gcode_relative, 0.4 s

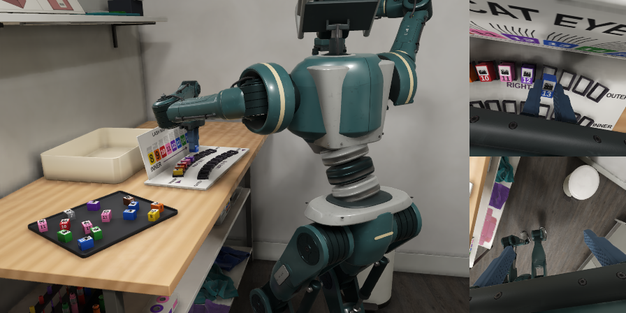R 416 -296 1136, 0 0 -100, 0 -100 0, 110. L 565 211 889, 0 0 -100, 62 -79 0, 19. Base. Camera -886 776 1314, 85 -43 -29, -46 -89 -4

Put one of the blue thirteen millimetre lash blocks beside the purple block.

T2 G91 G1 X0.3 Y-0.5 Z-3.6 A0.0 B0.1 C-0.2 S15.5
